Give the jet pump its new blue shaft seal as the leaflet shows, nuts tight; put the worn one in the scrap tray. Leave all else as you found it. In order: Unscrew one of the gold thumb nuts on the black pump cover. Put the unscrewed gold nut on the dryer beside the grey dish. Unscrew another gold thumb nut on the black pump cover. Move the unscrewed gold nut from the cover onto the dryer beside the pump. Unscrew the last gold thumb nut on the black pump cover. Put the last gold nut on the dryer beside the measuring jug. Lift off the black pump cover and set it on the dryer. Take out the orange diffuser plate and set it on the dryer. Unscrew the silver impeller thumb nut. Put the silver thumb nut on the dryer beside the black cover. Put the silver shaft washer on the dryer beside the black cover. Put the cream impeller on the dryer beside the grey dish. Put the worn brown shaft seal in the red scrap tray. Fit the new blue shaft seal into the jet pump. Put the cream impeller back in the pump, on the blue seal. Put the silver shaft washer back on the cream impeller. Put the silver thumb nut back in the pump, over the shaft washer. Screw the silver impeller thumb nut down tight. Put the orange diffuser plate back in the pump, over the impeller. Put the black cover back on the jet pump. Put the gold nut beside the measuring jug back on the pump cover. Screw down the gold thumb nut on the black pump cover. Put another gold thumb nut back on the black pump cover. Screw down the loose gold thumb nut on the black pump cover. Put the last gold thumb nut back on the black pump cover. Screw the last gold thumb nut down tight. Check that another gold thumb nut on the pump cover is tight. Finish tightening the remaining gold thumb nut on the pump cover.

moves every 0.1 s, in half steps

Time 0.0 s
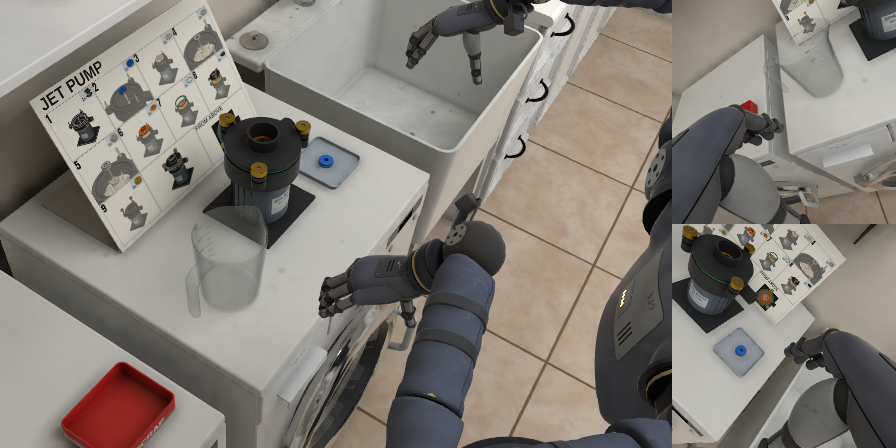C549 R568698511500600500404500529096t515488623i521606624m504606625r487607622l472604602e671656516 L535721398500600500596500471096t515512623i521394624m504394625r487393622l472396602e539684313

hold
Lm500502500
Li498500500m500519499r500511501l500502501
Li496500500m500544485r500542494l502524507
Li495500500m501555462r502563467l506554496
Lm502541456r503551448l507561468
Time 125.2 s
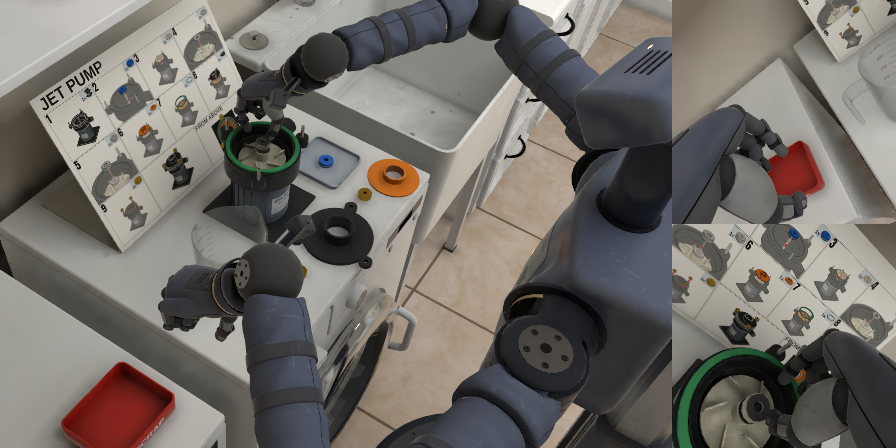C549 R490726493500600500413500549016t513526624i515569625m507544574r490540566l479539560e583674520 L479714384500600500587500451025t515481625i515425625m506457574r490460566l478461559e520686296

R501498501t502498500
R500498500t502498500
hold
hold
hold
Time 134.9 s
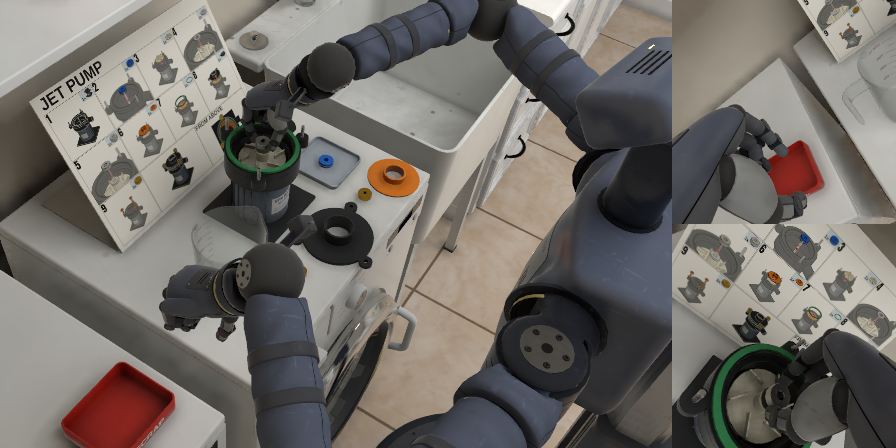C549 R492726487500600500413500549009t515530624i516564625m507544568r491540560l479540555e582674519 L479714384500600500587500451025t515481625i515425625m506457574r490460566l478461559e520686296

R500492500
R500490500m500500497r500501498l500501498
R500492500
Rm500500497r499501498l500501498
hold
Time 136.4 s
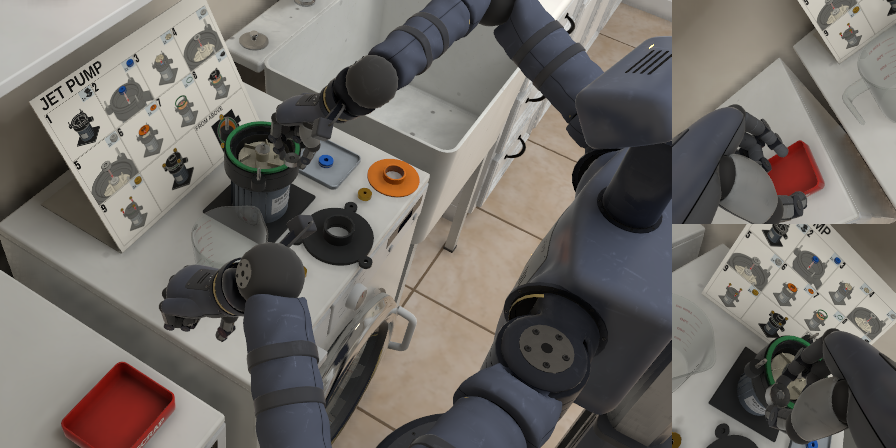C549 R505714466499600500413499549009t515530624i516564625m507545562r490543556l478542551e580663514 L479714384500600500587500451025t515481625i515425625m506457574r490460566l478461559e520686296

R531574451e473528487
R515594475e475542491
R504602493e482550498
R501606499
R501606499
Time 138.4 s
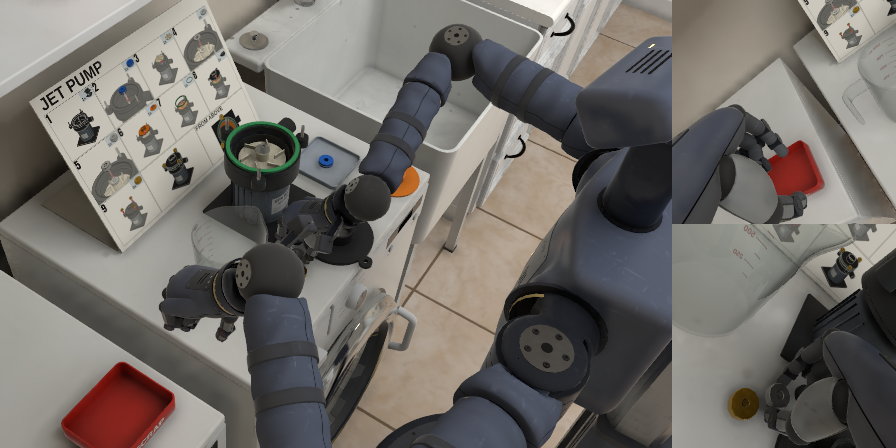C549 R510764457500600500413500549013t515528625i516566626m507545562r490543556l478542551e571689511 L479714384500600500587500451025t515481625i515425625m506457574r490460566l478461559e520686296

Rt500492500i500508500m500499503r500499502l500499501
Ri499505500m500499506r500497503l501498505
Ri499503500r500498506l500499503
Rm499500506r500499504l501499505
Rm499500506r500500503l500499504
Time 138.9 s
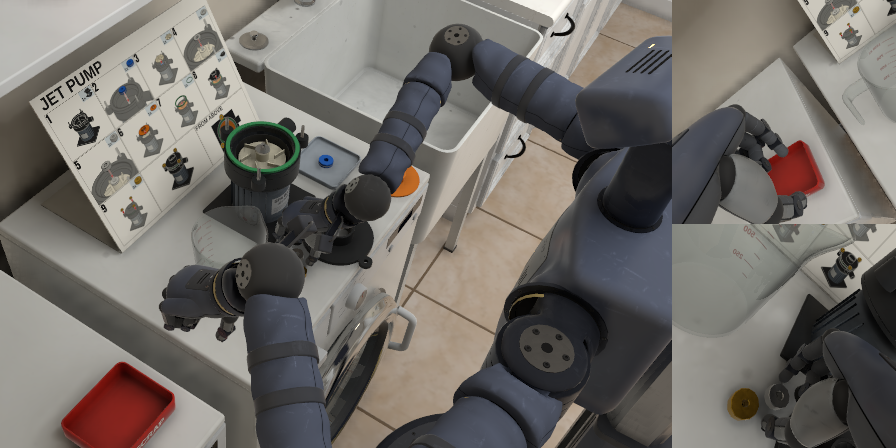C549 R510764457500600500413500549023t515521625i515572626m507544568r490540561l478540555e571689511 L479714384500600500587500451025t515481625i515425625m506457574r490460566l478461559e520686296

Rr500500502
Rm500500503r500500502l500499502
Rr500500502
R500498500m500500501r500500502l501500501
Rr500500502
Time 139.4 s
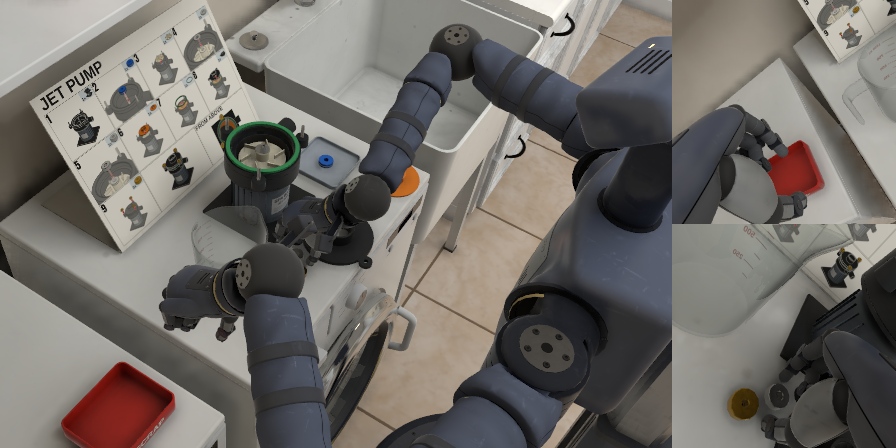C549 R510764457500600500413500549023t515520625i515573626m506544574r490540565l479539559e571689511 L479714384500600500587500451025t515481625i515425625m506457574r490460566l478461559e520686296

R500496500
R500490500
R500480500
R501456501500498500500
R500426500500496500500e508448506
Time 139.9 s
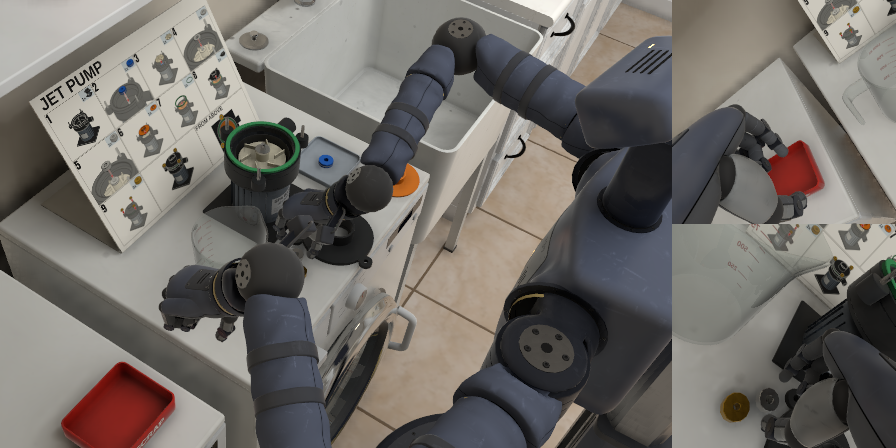C549 R510757457500600500413500549023t515520625i515573626m506544574r490540566l479539560e572687511 L479714384500600500587500451025t515481625i515425625m506457574r490460566l478461559e520686296

R500404500500496500500
R501396499500496500500
R501394499500494500500
R499394501500494500500e518438502
R494400511499494499500
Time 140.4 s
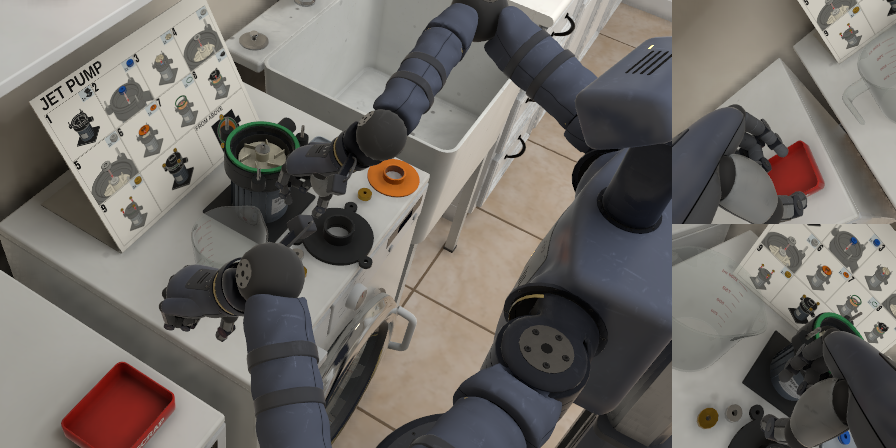C549 R510732457499600500411499545023t515520625i515573626m506544574r490540566l479539560e576671513 L479714384500600500587500451025t515481625i515425625m506457574r490460566l478461559e520686296

R482408528499492499500
R469432552501492499500
R456464575500492500500
R447488589500492500500
R444500592500492500500e519516520
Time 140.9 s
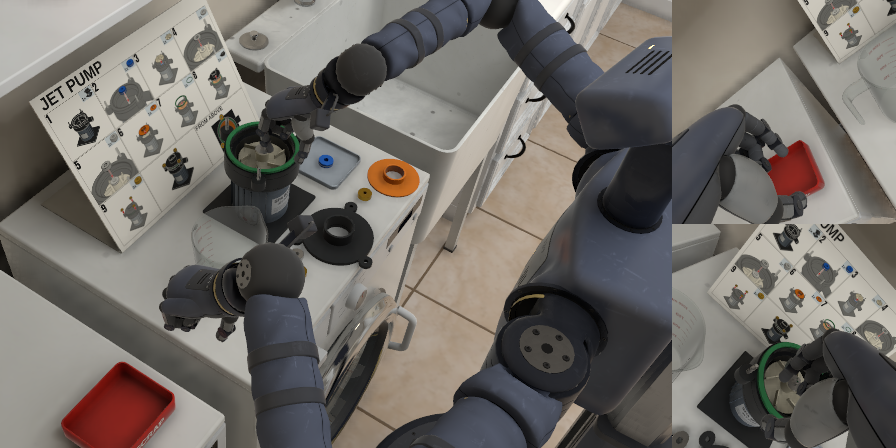C549 R500717474501600500407501537023t515520625i515573626m506544574r490540566l479539560e583667518 L479714385500600500587500451025t515481625i515425625m506457574r490460566l478461559e520686296

R451502580500492500500e512512513
R463502563501494501500e508510509
R475500540500496503500
R485500522
R494500511
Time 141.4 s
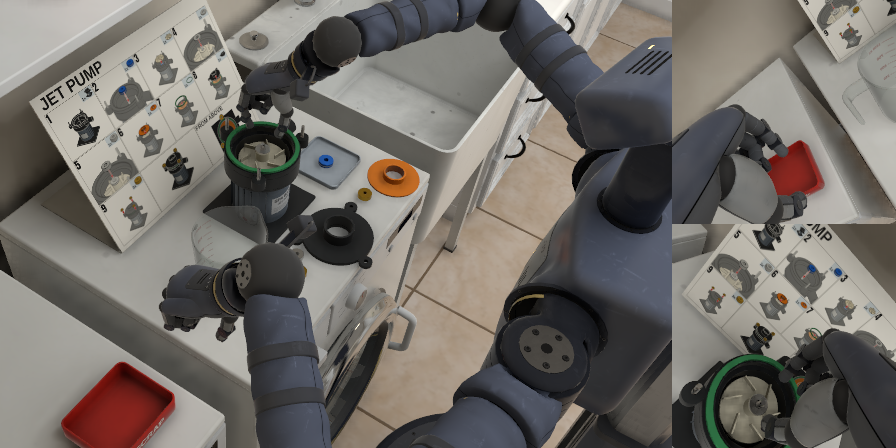C549 R492717487500600500406500534023t515520625i515573626m506544574r490540566l479539560e585670520 L479714384500600500587500451025t515481625i515425625m506457574r490460566l478461559e520686296

R498500504
hold
hold
R500518500t500501500
R500538500
R500548500501498499500
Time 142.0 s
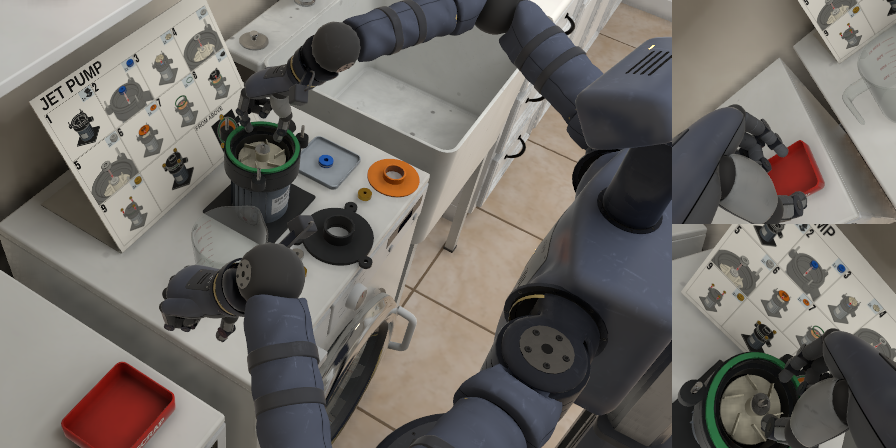C549 R492721487500600500406500534023t515521625i515573626m506544574r490540566l479539560e585672521 L479714384500600500587500451025t515481625i515425625m506457574r490460566l478461559e520686296

R500548500
R500538500
R500526500
R500512500
hold
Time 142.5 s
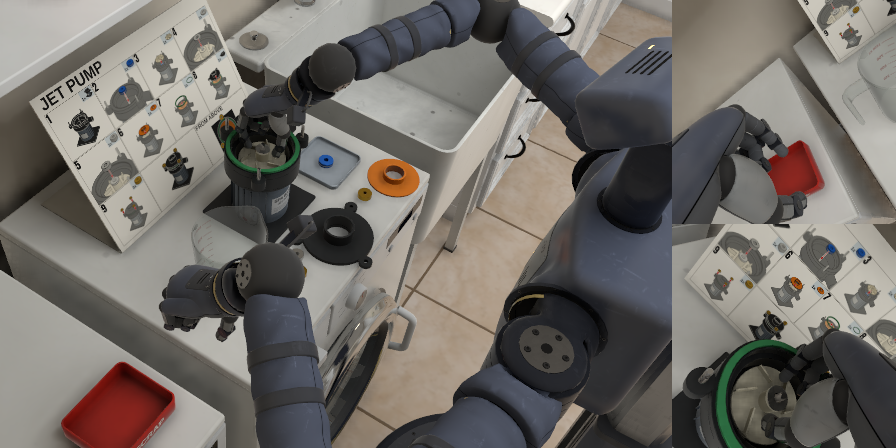C549 R492730487500600500406500533022t515521625i515573626m506544574r490540566l479539560e584676521 L479714384500600500587500451025t515481625i515425625m506457574r490460566l478461559e520686296

hold
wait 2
Rt500506500i500495500
hold
Rt500506500i500494500
Rt500506500i500494500
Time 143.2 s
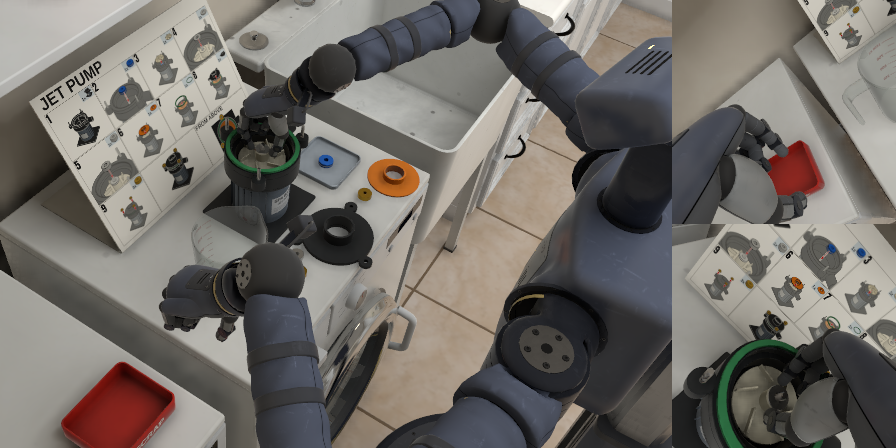C549 R492730487500600500406500533014t515527625i516567626m506544574r490540566l479539560e584676521 L479714384500600500587500451025t515481625i515425625m506457574r490460566l478461559e520686296

Rt500506500i500494500
Rt500500499i500494500
Rt500504499i500497499
Rt501508498i501493498m500500499r500500499l500500499
Rt501514497i501490497m500500497r500500497l500500497
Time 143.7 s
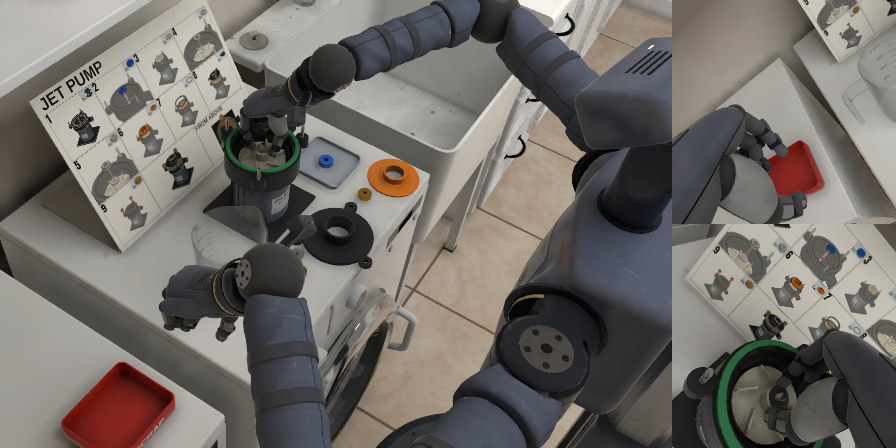C549 R492730487500600500406500533010t515528625i516563626m506544573r490540565l479539559e584676521 L479714384500600500587500451025t515481625i515425625m506457574r490460566l478461559e520686296

Rt501515496i501489496
Rt501514496m500500497r500500497
Rm500500497r500500497l501501498
R500498500i502489497m500500497l501501498
R500486500m500500497r500500497l501501498e501486499
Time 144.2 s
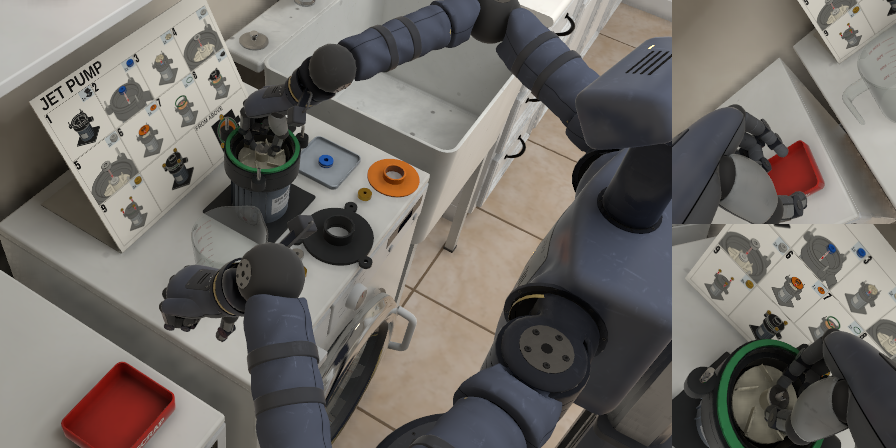C549 R492730487500600500406500533009t515530624i515564625m506544569r490540561l479540555e584676521 L479714384500600500587500451025t515481625i515425625m506457574r490460566l478461559e520686296

R500472500m500500497l500500498
R500458500t500512497m500500497r500501497l500500498
R506450500
R530446502i501488497m500500497l500501498
R561450503
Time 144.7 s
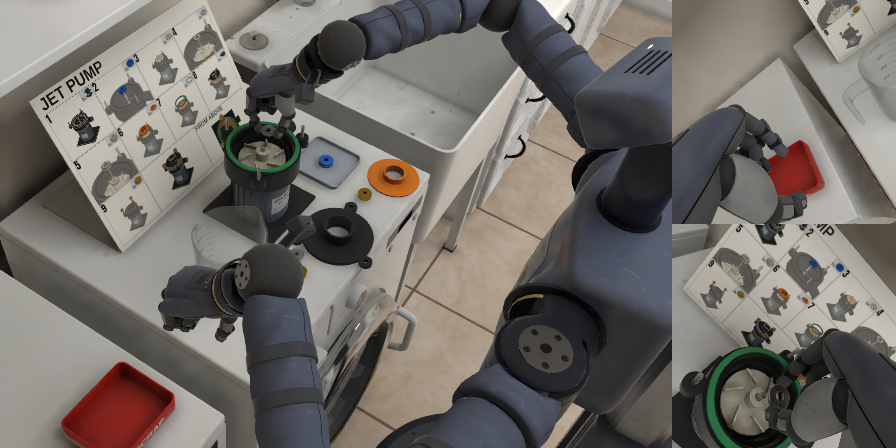C549 R496718487500600500406500533009t515530624i515564626m506544564r491541557l479541552e587670522 L479714384500600500587500451025t515481625i515425625m506457574r490460566l478461559e520686296

R588468505t501512497m500501498r499501499e566480534
R605490505e577490537
R610502505e585496537
R607512505i502487496r500502499l500501499
R592534504
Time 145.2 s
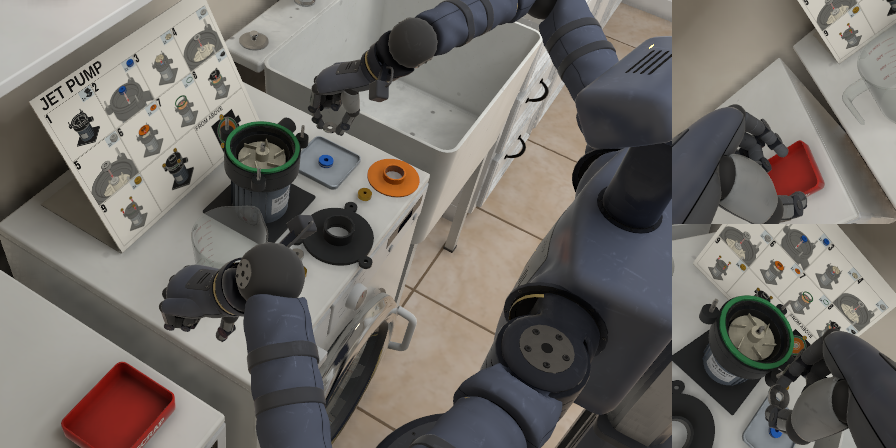C549 R520716488499600500406499533010t515530624i515564626m506545563r490542556l478541551e607668531 L479714384500600500587500451025t515481625i515425625m506457574r490460566l478461559e520686296

R575564503
R552590503
R530602502
R517606500e503546506
R516608499e503546506
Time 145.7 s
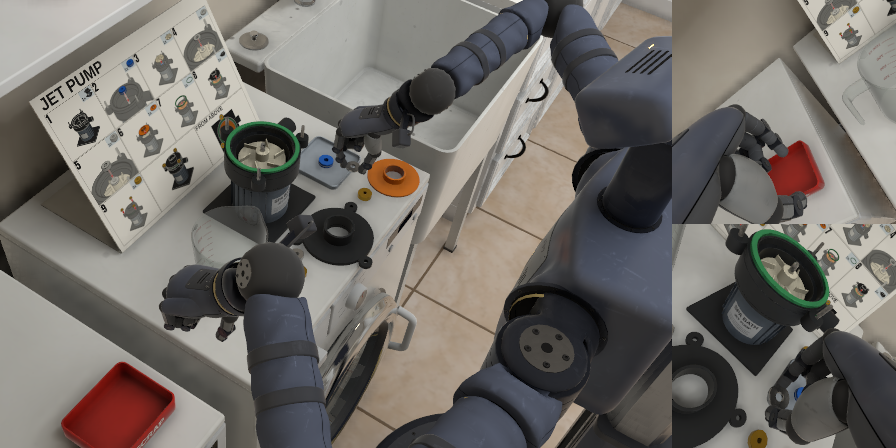C549 R533741489500600500406500533010t515530625i515564625m506545563r490543556l478542551e616680535 L479714385500600500587500451025t515481625i515425625m506457574r490460566l478461559e520686296

R514606500e501550504
R511600500e496548501 Le501496499
R506576500
R501550499
R500532500
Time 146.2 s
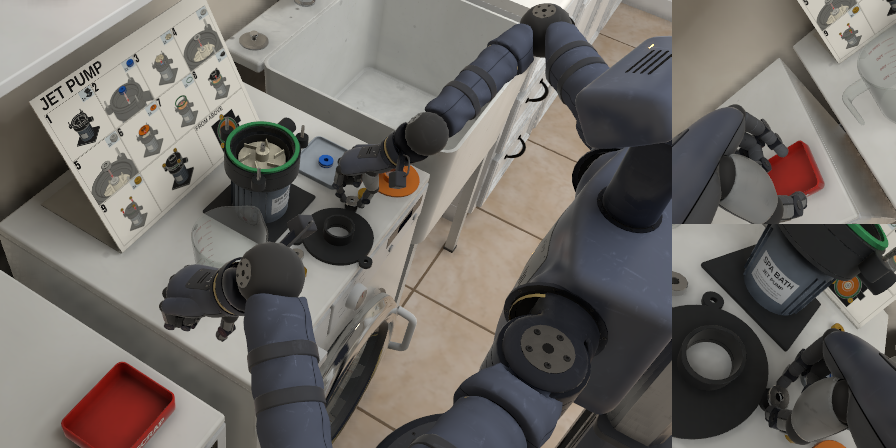C549 R535762489501600500406500533010t515530625i515564625m506545563r490543556l478542551e615691535 L479714385500600500587500451025t515481625i515425625m506457574r490460566l478461559e520686296

R500520500
R500510500
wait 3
R500500500
Rt500506498i501494498
Rt500501500i500499500
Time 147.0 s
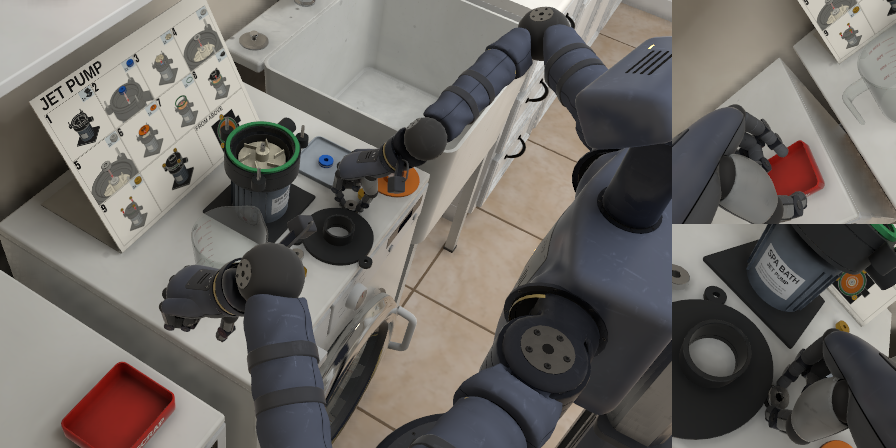C549 R535764489500600500406500533010t515529625i515564625m506545563r490543556l478542551e614692535 L479714384500600500587500451025t515481625i515425625m506457574r490460566l478461559e520686296

Rt500499500i500502500
Rt500497500i500503500
Rt500496500i500504500
Rt500492500i500507500m500500502r500499502l500499501
Rt501494500m500499507r500497504l501497503
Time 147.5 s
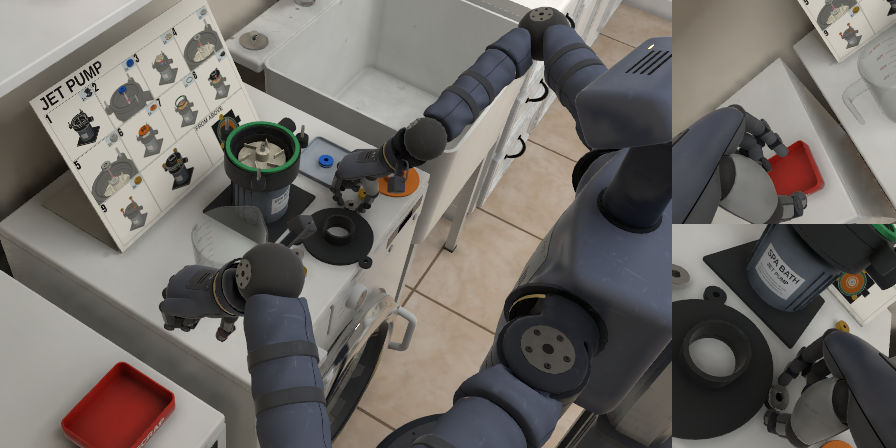C549 R535764489500600500406500533018t514524625i515569626m506545563r490543556l478542551e614692535 L479714384500600500587500451025t515481625i515425625m506457574r490460566l478461559e520686296

Ri500503500m500498507r500499505l500499504
Rt500499500m500499507r500499503l500499503
Rm500500505r500500502l501499505
Rm500500502r500500502
Rm500500502r500500502l501500504
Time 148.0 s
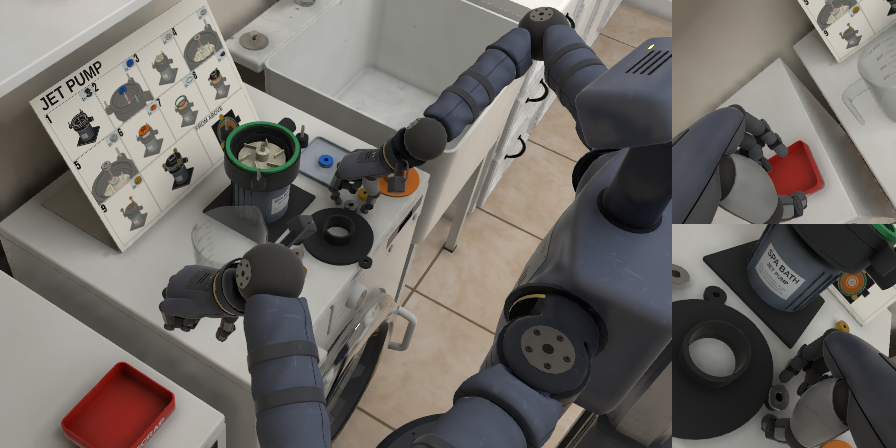C549 R535764489500600500406500533023t515520625i515573626m506543573r490541562l479539557e614692535 L479714384500600500587500451025t515481625i515425625m506457574r490460566l478461559e520686296

Rr500500502l500500502
Rr500500502
R500492500t500501500r500500502
R500482500r500500502
R500458500
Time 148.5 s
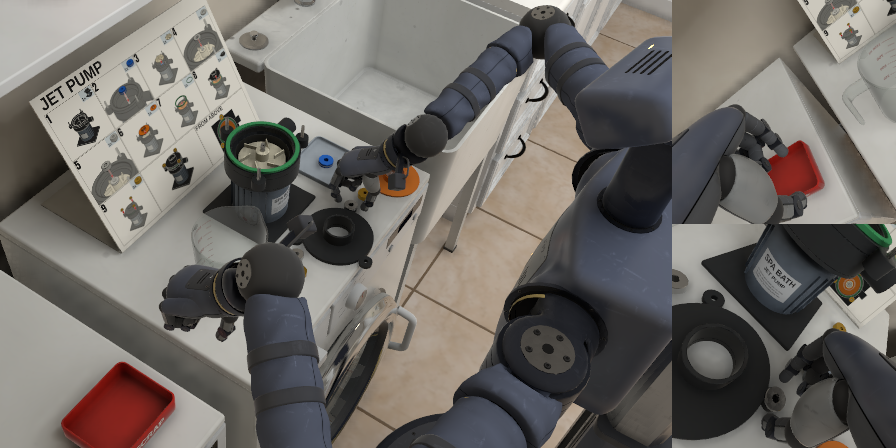C549 R535762489500600500406500533022t515521625i515573626m506543574r490541565l479539559e615692535 L479714384500600500587500451025t515481625i515425625m506457574r490460566l478461559e520686296

R497426500r500499501e507458502 Le500500500
R492402500500498500500e506448500
R486392497500496500500e506444500
R484390498500496500500e500444494
R483390500500496500500e499446493
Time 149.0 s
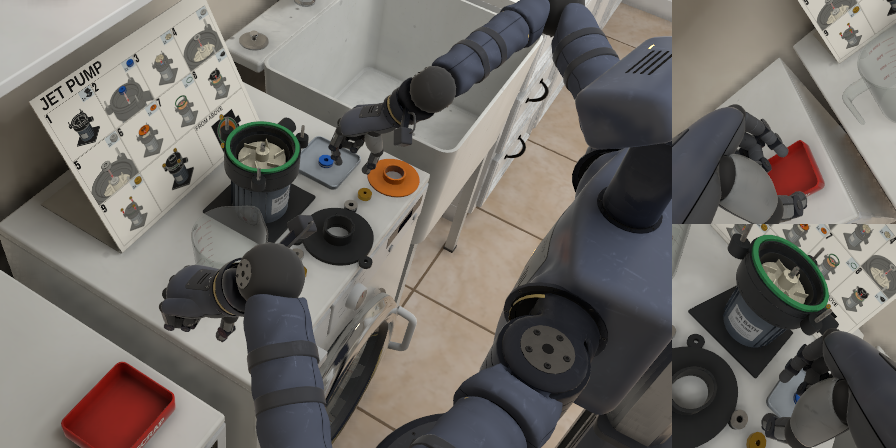C549 R532735489499600500405499531022t515521625i515573626m506543574r490540566l479539559e616679535 L479714384500600500587500451025t515481625i515425625m506457574r490460566l478461559e520686296

R472396499e488452490
R451408497499496499500e465458484
R425434497499496499500e444466479
R404466495500496500500e428478474
R393490495501496501500
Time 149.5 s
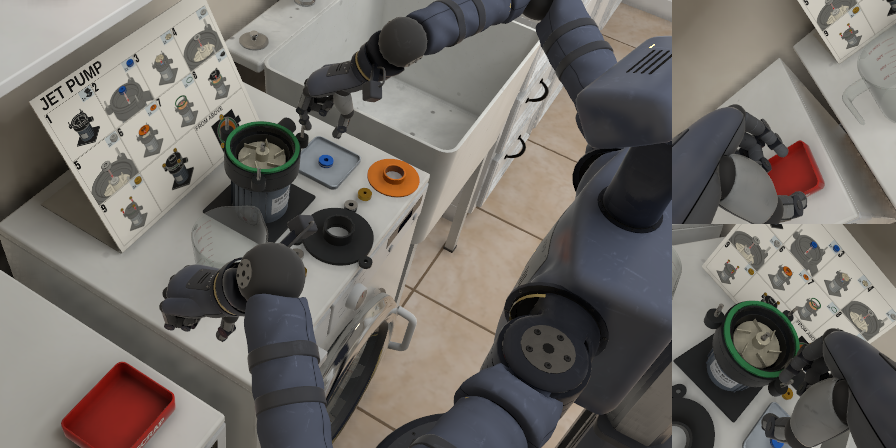C549 R514717488500600500404500527022t515521625i515573626m506543574r490540566l479539559e605669530 L479714384500600500587500451025t515481625i515425625m506457574r490460566l478461559e520686296

R388502496500496500500
R400502496
R419502497500498503500
R448502497
R472502499
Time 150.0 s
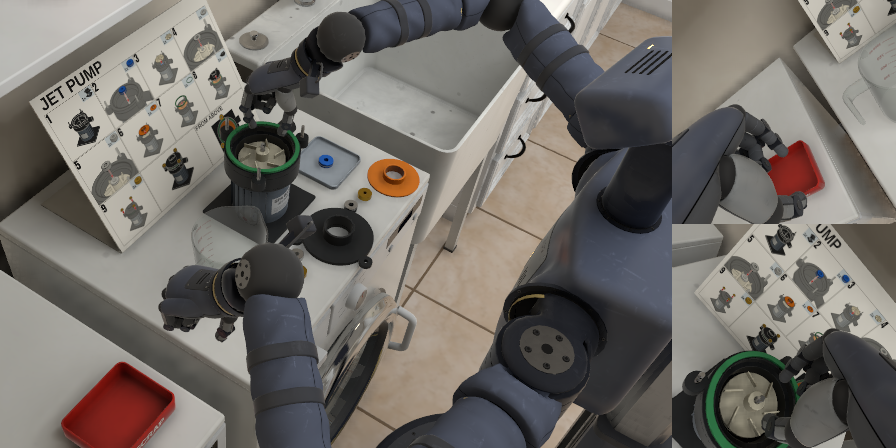C549 R493717487500600500403501525022t515521625i515573626m506543574r490540566l479539559e587670522 L479714384500600500587500451025t515481625i515425625m506457574r490460566l478461559e520686296

R489502503501500501500
hold
R500502500
hold
R500500500
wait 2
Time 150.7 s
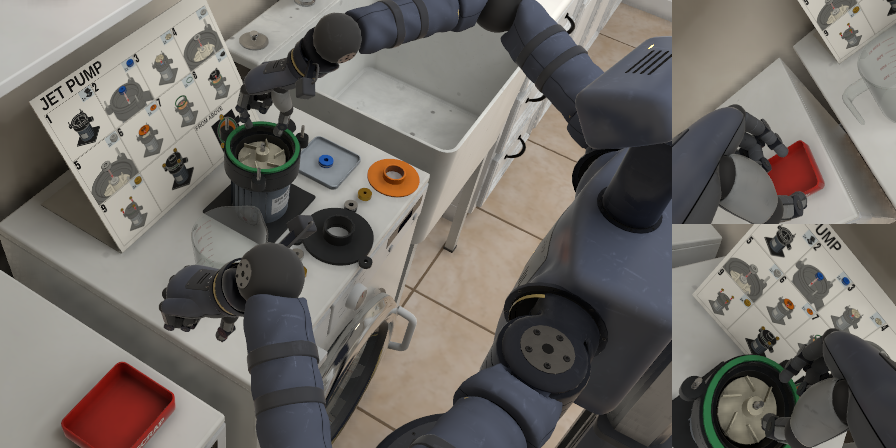C549 R492717487500600500403500525022t515521625i515573626m506543574r490540566l479539559e586670521 L479714384500600500587500451025t515481625i515425625m506457574r490460566l478461559e520686296

R500520500e500502500
R500542500
R500552500
R500552500
R500542500
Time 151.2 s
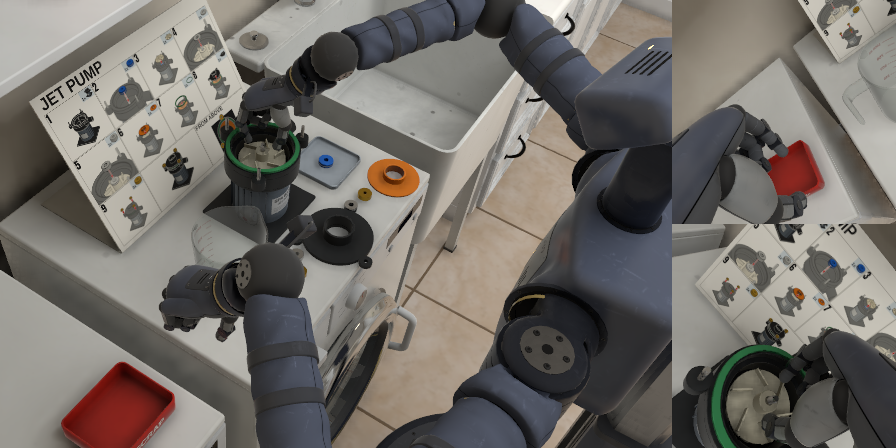C549 R492727487500600500403500525022t515521625i515573626m506543574r490540566l479539559e586674522 L479714384500600500587500451025t515481625i515425625m506457574r490460566l478461559e520686296

R501530499
R501514499
hold
hold
Rt500506500i500494500
hold
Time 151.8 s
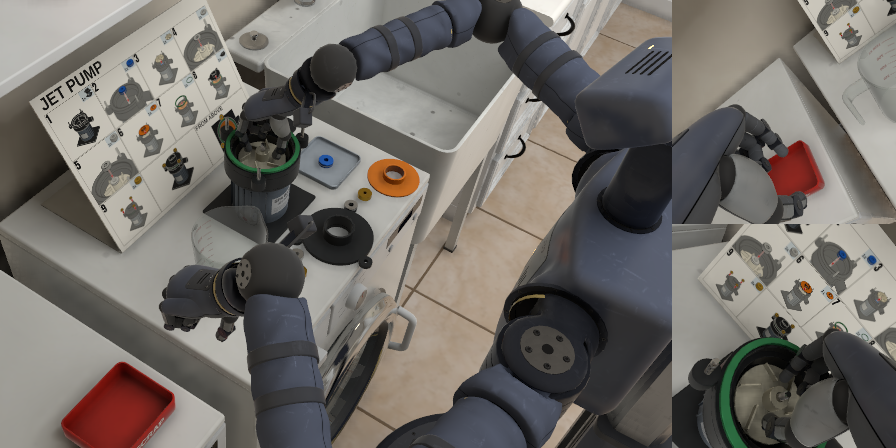C549 R492731487500600500403500525022t515521625i515572626m506543574r490540566l479539559e585676522 L479714384500600500587500451025t515481625i515425625m506457574r490460566l478461559e520686296

Rt500506500i500494500
Rt500506500i500494500
Rt500505500i500494500
Rt500505500i501493500
Rt500504499i500495499
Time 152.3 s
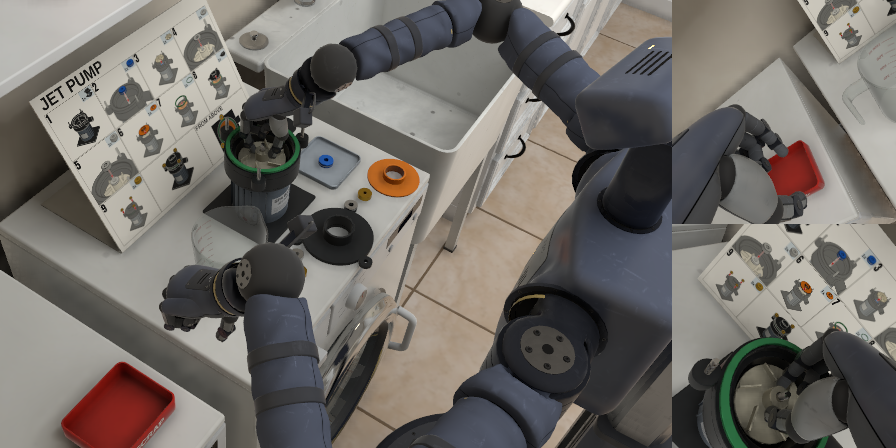C549 R492731487500600500403500525009t515529625i515564626m506543574r490540566l479539559e585676522 L479714384500600500587500451025t515481625i515425625m506457574r490460566l478461559e520686296

Rt501512496i502488496m500500498r500500498l500500498
Rt502519493i503482493m500500497r500500497l501500497
Rt502522492i504480492m500500497r500500497
Rm500500497r500500497l501501497
Ri503480492m500500497r500500497
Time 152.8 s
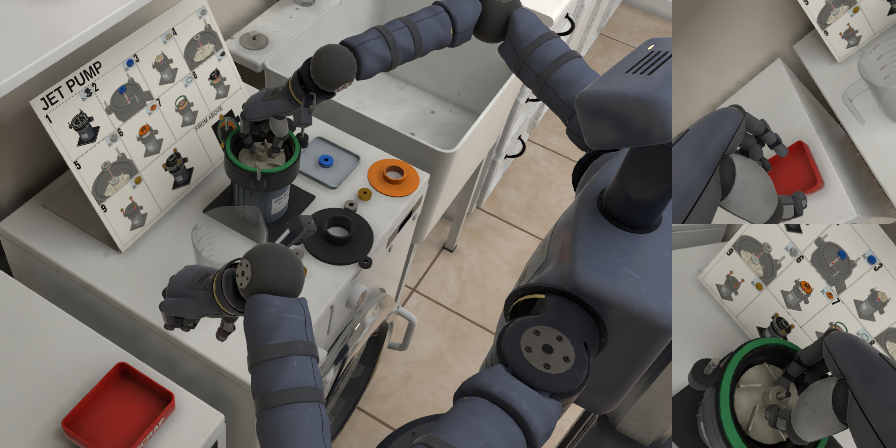C549 R492731487500600500403500525007t515531624i517562626m507543570r490540562l479539556e585676522 L479714384500600500587500451025t515481625i515425625m506457574r490460566l478461559e520686296

R500488500t502521493m500500497r500500497l500500498
R500464500m500500497r500500497l500500498
R501440501e506466497
R501426501m500500497r500501497l500501498
R503428514
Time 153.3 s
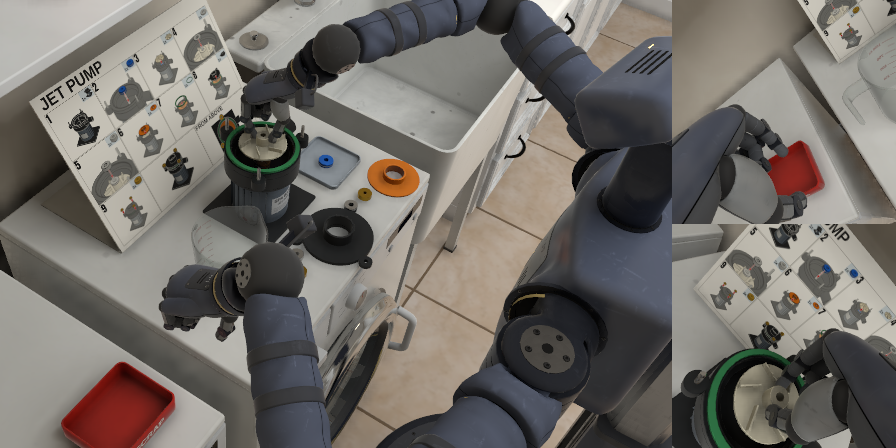C549 R492720487500600500403500525007t515531624i516562625m507544566r490540558l479540553e586671521 L479714384500600500587500451025t515481625i515425625m506457574r490460566l478461559e520686296

R510438540
R517456570t503521493m500501498r499501499l500501499
R521480591
R522496601e545508526
R523502602m500501499r500502499l500501499e546510525
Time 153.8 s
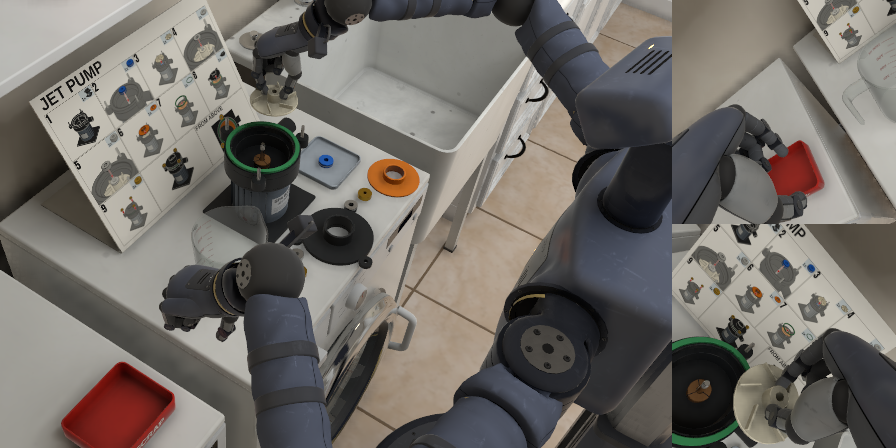C549 R496711506500600500403500525008t516531624i516562625m507545563r490541557l478541551e596670527 L479714385500600500587500451025t515481625i515425625m506457574r490460566l478461559e520686296

R522510598e541514522
R522528592
R519550584
R515572568
R513586554
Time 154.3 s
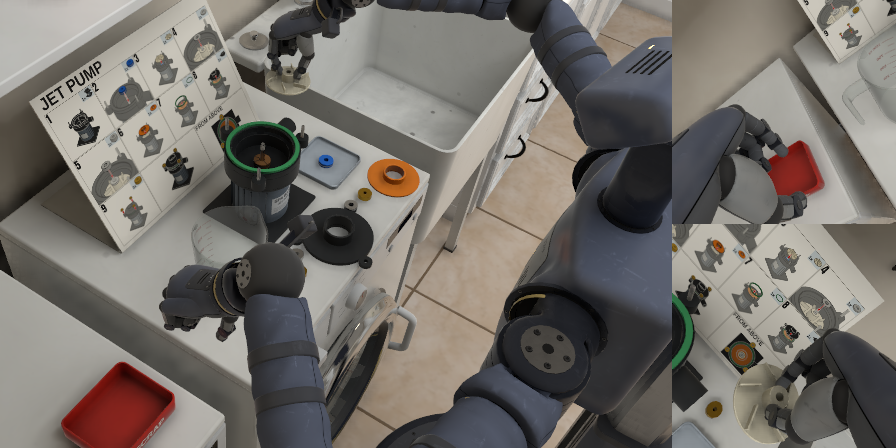C549 R501719527500600500403500525008t516531624i516562625m507545563r490543556l478542551e605677532 L479714384500600500587500451025t515481625i515425625m506457574r490460566l478461559e520686296

R512592547e514536509
R510592546
R510590546
R510592540
R508594531
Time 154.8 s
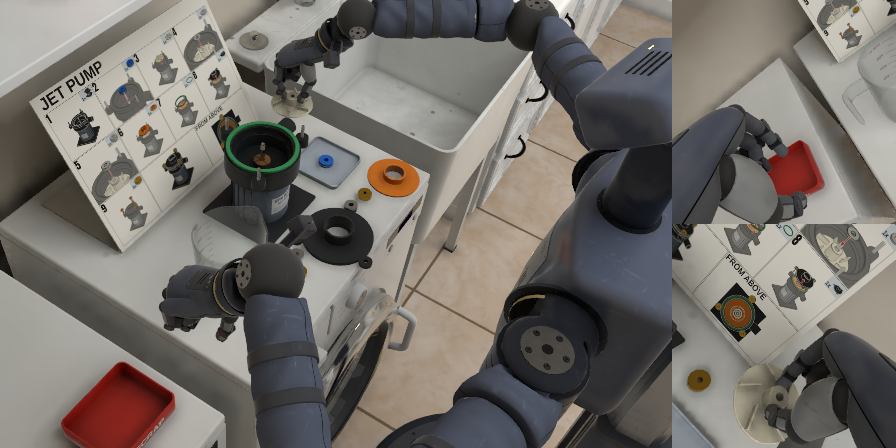C549 R504746541500600500403500525008t516531624i516562625m507545563r490543556l478542551e607688533 L479714384500600500587500451025t515481625i515425625m506457574r490460566l478461559e520686296

R504584518
R501560507e492522497
R500538500e494510497
R500524500
R501516499
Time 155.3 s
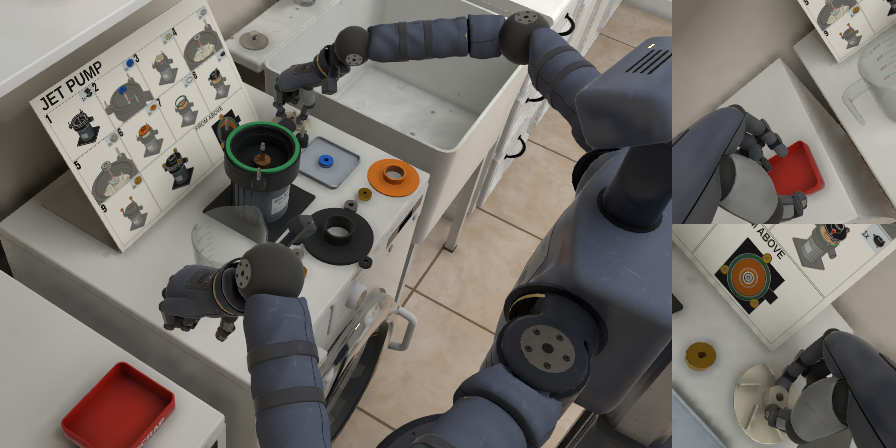C549 R504761543500600500403500525008t516531624i516562625m507545563r490543556l478542551e606694533 L479714384500600500587500451025t515481625i515425625m506457574r490460566l478461559e520685296

hold
hold
hold
hold
hold
R499498499
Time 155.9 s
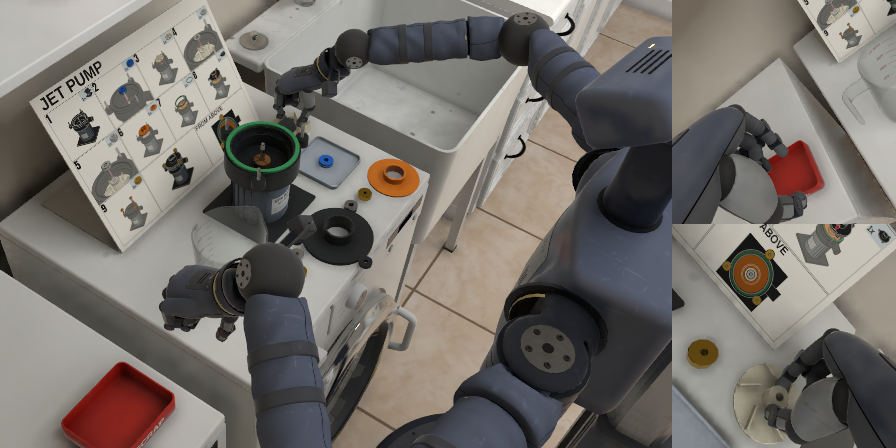C549 R504762543500600500403500525008t516531624i516562625m507545563r490543556l478542551e606694533 L479714384500600500587500451025t515481625i515425625m506457574r490460566l478461559e520686296

hold
hold
hold
Rt501511497i501490497 L504500527
R500498500t500499500i500499500 L507502557501500499500
Rt500498500i500501500 L509504582
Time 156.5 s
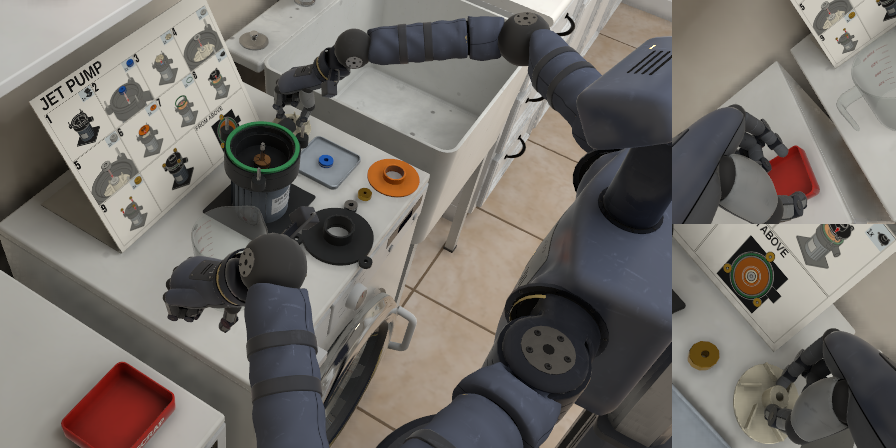C549 R504761543500600500403500525009t516530624i516563626m507545563r490543556l478542551e606694533 L480714390500600501587500451025t515481625i515425625m506457574r490460566l478461559e516686300

R500498503t500497500i500502500 L510504598501500499500
Rt500497500i500504500 L513502604504500499500
R501496499t500493500i500508500m500500502r500499502l500499501 L513504604504500499500e447492589
R501488499t500492500i500510500m500498507r500497503l501497503 L513504604504500499500e453494595
R503478497m500498507r500499505l500499504 L513502604e458498598
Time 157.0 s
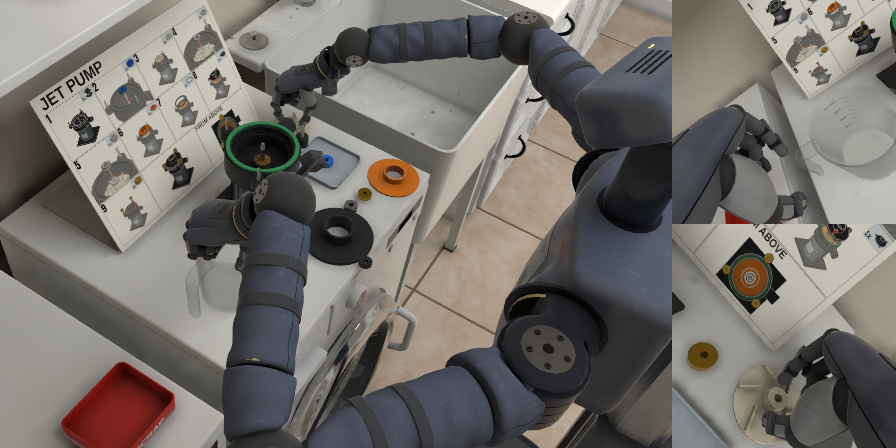C549 R504761543500600500403500525019t516524625i516569626m507545564r490542557l478541551e606694533 L482715414502600503587500451025t515481625i515425625m506457574r490460566l478461559e501685324

R510460488497504500500t499497500i499504500m500499507r500499504l500499503 L513504604504500499500e467500598
R522450474496508501500i499501500m500500505l501499506 L513504604e474498597
R534456457494514503500r500500502 L515504602504500499500e481500599
R544470442491518503500m500500502r500500502 L515502602e488496597
R553476430491520503500r500500502 L512502602504500499500
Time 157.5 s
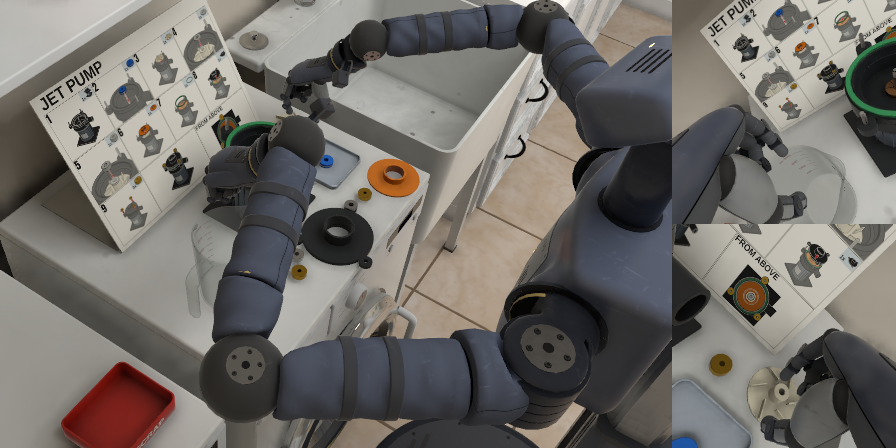C549 R511750534498600496406499534025t515519625i515575626m507543573r490541563l479539559e614689535 L486717445504600506587499451025t515481625i515425625m506457574r490460566l478461559e494684351

R555478425491520503500r500500502 L512502602
R550484430491518503500r500500502 L513502604504500499500
R539500446491516503500r500500502e525500503 L513504604504500499500
R525524468493510501500e513502502 L512504602504500499500
R510542485496506498500e500510500 L512506599
